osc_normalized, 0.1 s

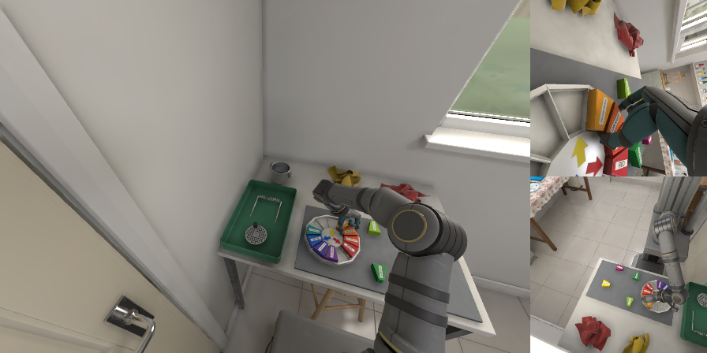R 499 2 43, -32 -19 -93, 50 -87 1, 30, tips 12 9 104, 13 67 105, 5 37 52. Base. Camera 19 183 704, 70 21 -69, 29 -96 0

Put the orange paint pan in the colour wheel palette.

[0.000, 0.000, 0.000, 0.000, 0.000, 0.000, 0.30, 0.000, -0.044, 0.000, -0.005, 0.044, 0.000, 0.000, 0.000, 0.000, 0.000, 0.000, 0.000]
